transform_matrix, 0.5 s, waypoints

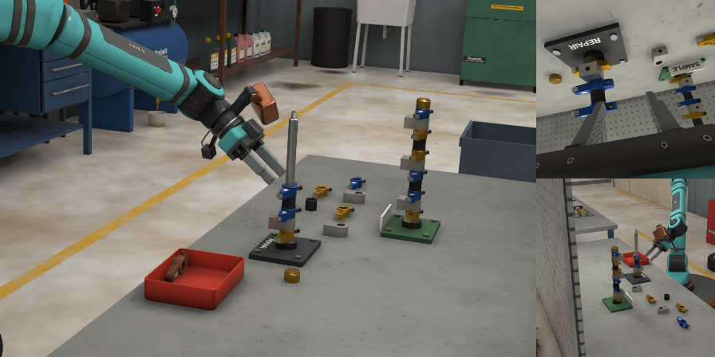R 344 572 144, 74 22 -64, -28 96 0, 58. Camera 1331 -882 615, -55 79 -26, 81 58 5
matrix: -0.615 -0.283 0.735 0.344 -0.183 0.959 0.216 0.572 -0.767 -0.002 -0.642 0.144; gripper: 0.058

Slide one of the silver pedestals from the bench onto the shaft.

matrix: -0.611 -0.294 0.735 0.380 -0.187 0.956 0.227 0.664 -0.770 0.001 -0.638 0.091
